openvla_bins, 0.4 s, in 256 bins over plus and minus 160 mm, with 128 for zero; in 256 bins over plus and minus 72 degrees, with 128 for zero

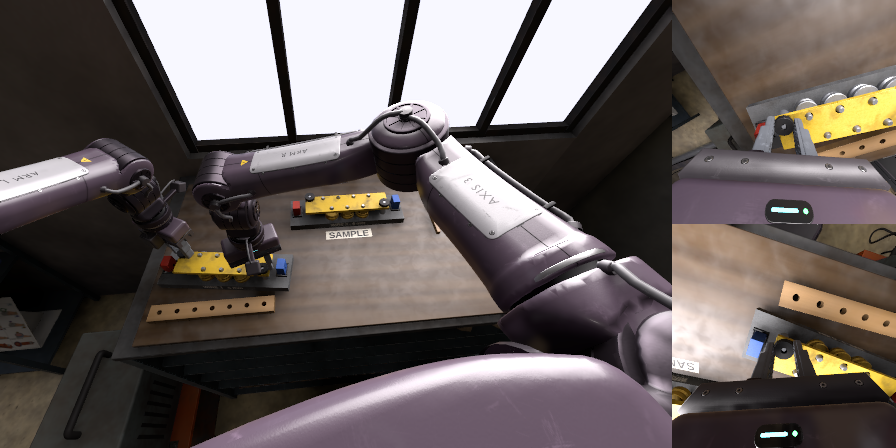R -179 105 650, 0 62 79, -90 34 -26, 26. L -386 67 679, 0 61 79, 93 30 -23, 26. Base. Camera 660, 0 -61 -79

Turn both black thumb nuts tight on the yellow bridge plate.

128 128 128 128 127 127 95 128 128 128 128 128 128 0 128 128 128
